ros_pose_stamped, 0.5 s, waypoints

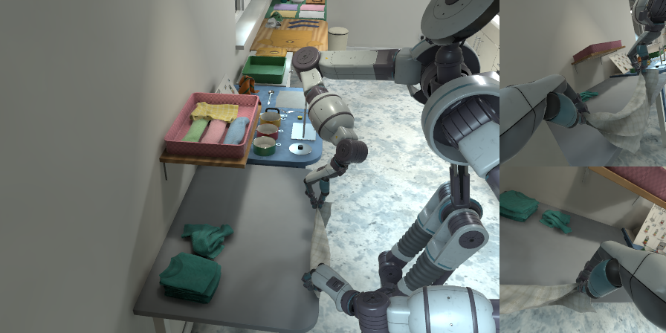R 407 18 891, -7 16 -99, 93 -36 -12, 0, tips 20 50 154, 30 64 155, 6 61 154. L 398 404 887, 26 -50 -82, -76 41 -50, 0, tips 16 -57 153, 32 -62 155, 3 -65 157. Base. Camera 456 1285 1892, 13 -82 -56, -99 -15 -1
right_pose: {position: {x: 0.4070, y: 0.0177, z: 0.8905}, orientation: {x: -0.824, y: -0.560, z: -0.016, w: 0.083}}
right_gripper: {position: 0.0000}
right_thumb: {thumb_x: 0.0198, thumb_y: 0.0498, thumb_z: 0.1535}
right_index: {index_x: 0.0300, index_y: 0.0638, index_z: 0.1552}
right_middle: {middle_x: 0.0063, middle_y: 0.0614, middle_z: 0.1536}
left_pose: {position: {x: 0.3982, y: 0.4039, z: 0.8874}, orientation: {x: 0.453, y: -0.841, z: 0.297, w: 0.003}}
left_gripper: {position: 0.0000}
left_thumb: {thumb_x: 0.0164, thumb_y: -0.0565, thumb_z: 0.1525}
left_index: {index_x: 0.0321, index_y: -0.0623, index_z: 0.1546}
left_middle: {middle_x: 0.0025, middle_y: -0.0649, middle_z: 0.1565}
base: {forward: 0.0000, left: 0.0000, turn_left: 0.000}

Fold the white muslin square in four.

right_pose: {position: {x: 0.4519, y: 0.0168, z: 0.8612}, orientation: {x: -0.782, y: -0.616, z: -0.079, w: 0.059}}
right_thumb: {thumb_x: 0.0252, thumb_y: 0.0834, thumb_z: 0.1386}
right_index: {index_x: 0.0285, index_y: 0.0395, index_z: 0.1438}
right_middle: {middle_x: 0.0065, middle_y: 0.0529, middle_z: 0.1486}
left_pose: {position: {x: 0.4430, y: 0.4042, z: 0.8598}, orientation: {x: 0.485, y: -0.827, z: 0.284, w: -0.028}}
left_thumb: {thumb_x: 0.0256, thumb_y: -0.0878, thumb_z: 0.1380}
left_index: {index_x: 0.0284, index_y: -0.0419, index_z: 0.1451}
left_middle: {middle_x: 0.0068, middle_y: -0.0497, middle_z: 0.1487}
base: {forward: -0.0001, left: 0.0000, turn_left: 0.000}
